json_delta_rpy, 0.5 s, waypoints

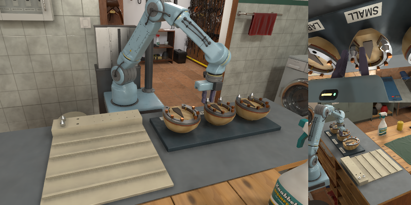R 474 304 118, -1 0 -100, -1 100 0, 28. Base. Camera 1159 -196 486, -85 30 -44, 31 95 3

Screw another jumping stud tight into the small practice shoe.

{"arm": {"position": {"x": -11.5, "y": -8.5, "z": 0.3}, "rotation": {"roll": 0.4, "pitch": -0.3, "yaw": 63.0}}, "base": {"forward": 0.0, "left": -0.2, "turn_left": 0.0}}
